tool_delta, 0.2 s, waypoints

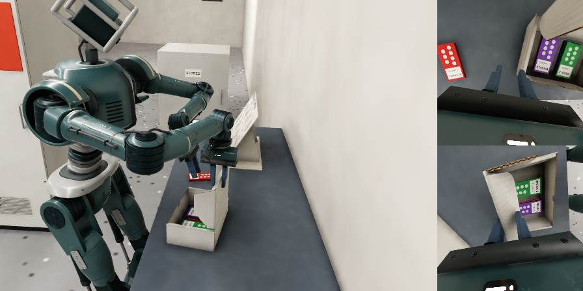R 21 553 969, 0 100 0, -98 0 21, 23. L -62 628 1171, 31 95 -7, -22 0 -97, 34. Base. Camera 753, 2 40 92, 100 -4 0

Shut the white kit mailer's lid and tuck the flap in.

R500526506504500500538 L492450480499478502500 B500500500
